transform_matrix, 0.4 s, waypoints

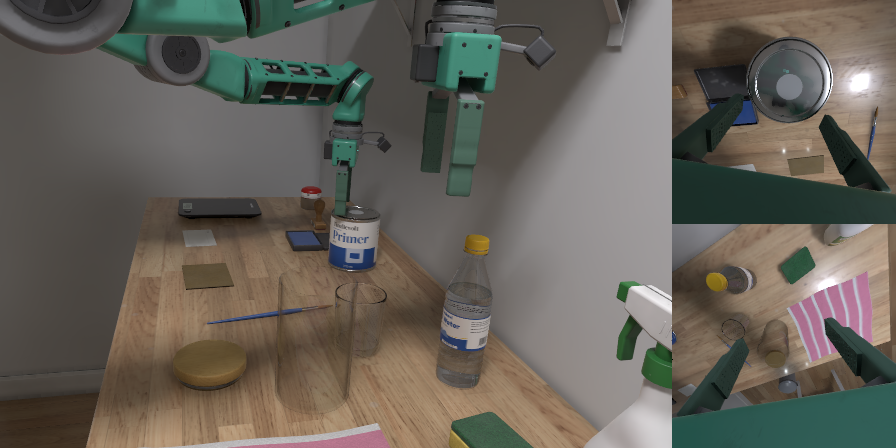R 542 17 325, 0 0 -100, 3 -100 0, 104. L 477 575 139, 0 0 -100, -14 -99 0, 104. Base. Camera 392 -558 435, 6 95 -29, 100 -5 6
right matrix: 1.000 0.027 0.001 0.542 0.027 -1.000 0.000 0.017 0.001 0.000 -1.000 0.325; gripper: 0.104
left matrix: 0.990 -0.142 0.003 0.477 -0.142 -0.990 0.001 0.575 0.003 -0.002 -1.000 0.139; gripper: 0.104
base: 0.000 0.000 0.000

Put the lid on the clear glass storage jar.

right matrix: 0.975 0.222 0.003 0.468 0.222 -0.975 0.001 0.045 0.003 -0.001 -1.000 0.282
left matrix: 0.990 -0.141 -0.001 0.437 -0.141 -0.990 -0.002 0.547 0.000 0.002 -1.000 0.178
